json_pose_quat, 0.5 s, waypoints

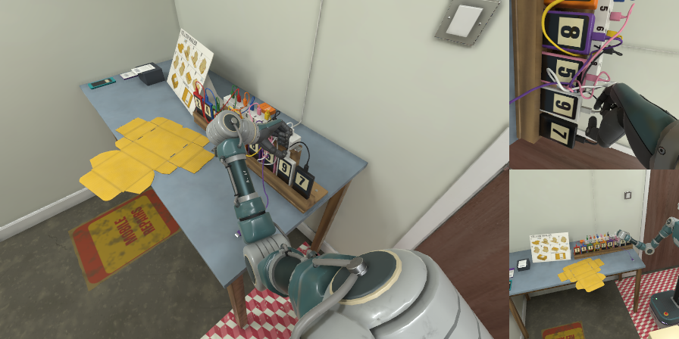R 434 -473 980, -70 -44 -57, 54 -84 -1, 6, tips 18 33 107, 18 64 108, 6 43 77, -10 40 66, -22 40 59. Base. Head -41 46. Camera 114 -57 1443, 52 -45 -72, -66 -75 0
{"arm": {"position": [0.434, -0.473, 0.980], "rotation": [0.126, 0.849, 0.249, -0.448], "gripper": 0.006, "thumb": [0.018, 0.033, 0.107], "index": [0.018, 0.064, 0.108], "middle": [0.006, 0.043, 0.077], "ring": [-0.010, 0.040, 0.066], "little": [-0.022, 0.040, 0.059]}, "base": [0.000, 0.000, 0.000], "head": [-0.719, 0.806]}

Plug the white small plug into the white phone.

{"arm": {"position": [0.479, -0.404, 1.001], "rotation": [0.193, 0.804, 0.431, -0.362], "gripper": 0.005, "thumb": [0.017, 0.033, 0.107], "index": [0.018, 0.062, 0.108], "middle": [0.006, 0.043, 0.075], "ring": [-0.010, 0.041, 0.066], "little": [-0.021, 0.039, 0.058]}}
